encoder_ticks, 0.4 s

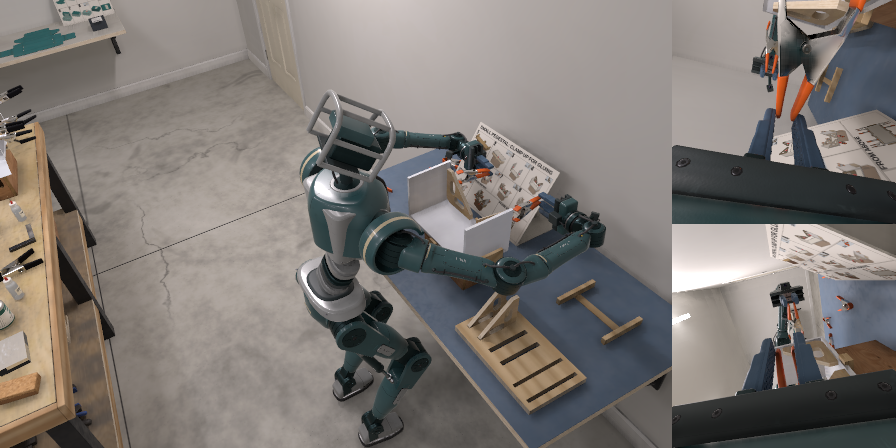R joints 72 45 -65 50 -22 84 1, 588 -231 1059, 6 99 -8, 1 -8 -100, 23. L joints 80 26 -93 52 1 67 -12, 594 31 1021, -5 -100 -1, -1 1 -100, 21. Torso joints 362. Base. Camera -469 -1163 2163, 27 71 -65, 89 -45 -12
2870,2555,1312,2621,1792,3002,2063,23,2955,2349,991,2638,2064,2815,1914,21,362,0,0,2048

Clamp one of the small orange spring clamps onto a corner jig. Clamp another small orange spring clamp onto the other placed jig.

2843,2463,1320,2467,1815,3112,1996,14,2955,2350,990,2641,2063,2813,1914,12,362,0,0,2048
